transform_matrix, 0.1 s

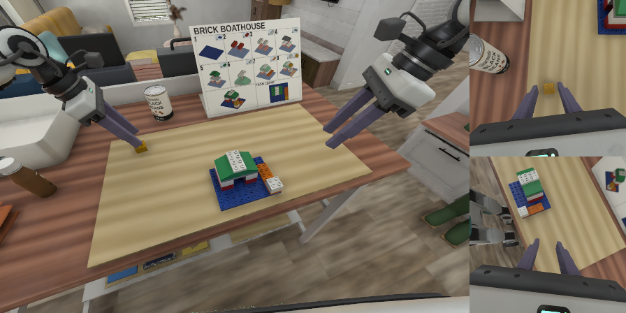R 442 -262 130, 11 34 -93, 95 -30 0, 44. L 555 259 62, 14 -32 -94, -91 -41 0, 52. Base. Camera 148 -6 404, 66 -5 -75, -8 -100 0
right matrix: 0.278 0.955 0.107 0.442 0.890 -0.298 0.345 -0.262 0.361 -0.001 -0.933 0.130; gripper: 0.044
left matrix: 0.388 -0.910 0.145 0.555 -0.851 -0.414 -0.323 0.259 0.354 0.002 -0.935 0.062; gripper: 0.052
base: 0.000 0.000 0.000

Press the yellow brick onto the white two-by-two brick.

right matrix: 0.278 0.954 0.107 0.442 0.890 -0.298 0.345 -0.263 0.362 -0.001 -0.932 0.130
left matrix: 0.388 -0.910 0.144 0.555 -0.851 -0.414 -0.323 0.259 0.354 0.002 -0.935 0.059
